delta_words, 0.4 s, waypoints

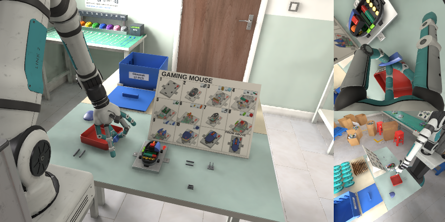R -148 588 797, 35 94 0, -90 33 29, 12, tips 0 -15 132, 100 -32 140, 8 12 132, -8 11 132, -89 -29 145. Base. Camera 659, 3 50 87, 100 -7 0

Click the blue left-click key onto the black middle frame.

R right 97 down 3 away 10 tipaway 1 cw 2 tipright 5 close 12t500504498i500500500m498495497r502496497l500500500 B500500500
